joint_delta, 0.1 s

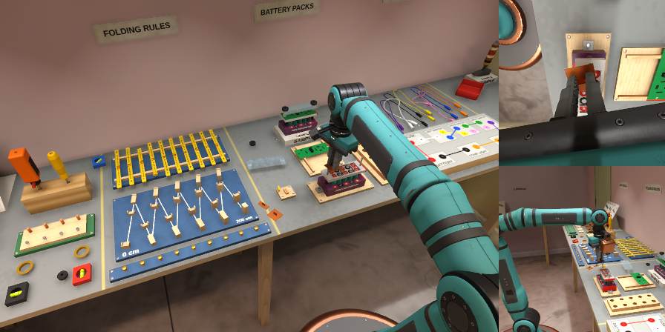R joints 34 -15 106 0 88 68, 428 -243 144, 1 0 -100, 98 -20 1, 12. Camera 63 454 809, 54 -51 -67, -69 -72 -2

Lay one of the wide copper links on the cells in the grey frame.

R567527492493485548490
